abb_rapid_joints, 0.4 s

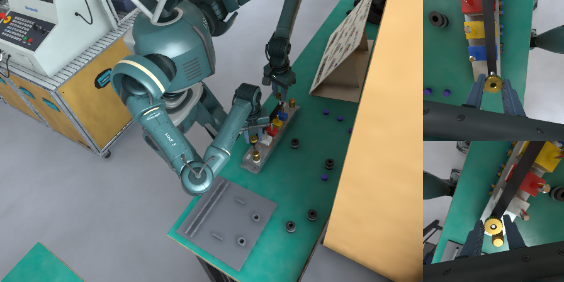R joints 59 27 -77 122 -115 103 145, 318 -59 91, 0 0 -100, 82 57 0, 33. L joints 110 39 -125 129 -91 63 155, 332 144 120, 0 0 -100, -93 36 0, 29. Torso joints 391. Base. Camera 669 -676 961, -43 48 -76, 86 49 -17
T_ROB_R: MoveAbsJ [58.9,27.2,-77.0,122.5,-114.8,102.5,144.6], vmax, fine, tool0;
T_ROB_R: g_MoveTo 33.3;
T_ROB_L: MoveAbsJ [110.1,38.5,-124.7,128.8,-91.2,63.4,155.0], vmax, fine, tool0;
T_ROB_L: g_MoveTo 28.6;
Set_torso [391.0];
Set_base [0.0,0.0,0.0];

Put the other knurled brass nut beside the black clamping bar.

T_ROB_R: MoveAbsJ [58.5,27.3,-77.1,122.3,-115.2,102.3,145.9], vmax, fine, tool0;
T_ROB_R: g_MoveTo 43.9;
T_ROB_L: MoveAbsJ [109.3,38.3,-125.0,128.4,-92.1,63.0,155.2], vmax, fine, tool0;
T_ROB_L: g_MoveTo 18.7;
Set_base [0.0,0.1,0.0];
